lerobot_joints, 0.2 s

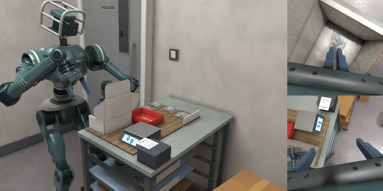R joints 69 44 -40 109 -109 101 23, 511 -198 293, 45 23 -86, 47 -88 1, 110. L joints 48 29 -67 117 -133 87 3, 398 27 51, 24 -26 -94, -94 -31 -16, 9. Torso joints 424. Base. Camera 1453 -785 664, -65 69 -32, 73 69 2
{"right_j1.pos": 69.2, "right_j2.pos": 44.0, "right_j3.pos": -40.0, "right_j4.pos": 109.3, "right_j5.pos": -108.9, "right_j6.pos": 100.6, "right_j7.pos": 23.1, "right_grip.pos": 100, "left_j1.pos": 48.4, "left_j2.pos": 28.5, "left_j3.pos": -67.4, "left_j4.pos": 117.2, "left_j5.pos": -132.9, "left_j6.pos": 87.2, "left_j7.pos": 2.8, "left_grip.pos": 8, "t1.pos": 423.6, "forward.pos": 0.0, "left.pos": 0.0, "turn_left.pos": 0.0}

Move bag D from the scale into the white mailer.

{"right_j1.pos": 69.1, "right_j2.pos": 44.0, "right_j3.pos": -39.9, "right_j4.pos": 109.3, "right_j5.pos": -108.9, "right_j6.pos": 100.6, "right_j7.pos": 23.1, "right_grip.pos": 100, "left_j1.pos": 47.9, "left_j2.pos": 28.6, "left_j3.pos": -67.9, "left_j4.pos": 116.9, "left_j5.pos": -133.6, "left_j6.pos": 86.4, "left_j7.pos": 2.6, "left_grip.pos": 38, "t1.pos": 423.7, "forward.pos": 0.1, "left.pos": 0.2, "turn_left.pos": 0.0}
